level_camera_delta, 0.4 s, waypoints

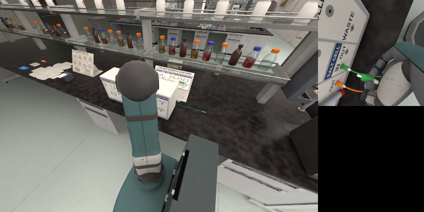R -97 625 559, -46 45 76, 52 84 -18, 1, tips 16 35 106, 19 56 108, 7 46 63. Base. Head -66 46. Camera 1595, 0 72 70, 100 0 0

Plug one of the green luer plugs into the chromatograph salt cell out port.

R526572517493507499499t503517490i504483488m500500500 B500500500 E501500
